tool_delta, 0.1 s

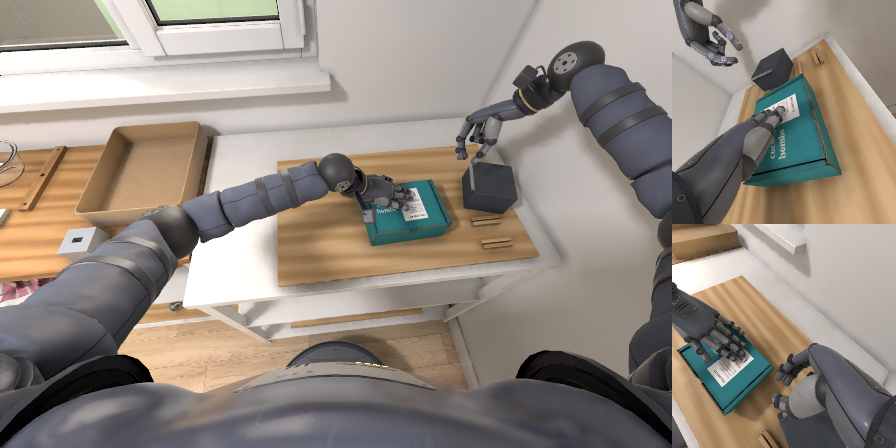R 313 447 452, -14 89 -43, -50 31 81, 16, tips 15 31 125, 24 62 126, 6 63 125, -10 40 66, -21 39 59. L 101 572 374, 1 100 1, -90 1 -44, 30, tips 56 -104 75, 27 -144 97, 4 -153 102, -18 -142 101, -40 -122 86. Base. Camera 638, 0 86 51, 100 0 0

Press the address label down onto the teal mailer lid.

R501500500500500500501t500500500i500500500m500500500r500500500l500500500 L499505496500500500499t500500500i500500500m500500501r499498497l500500500 B500500500
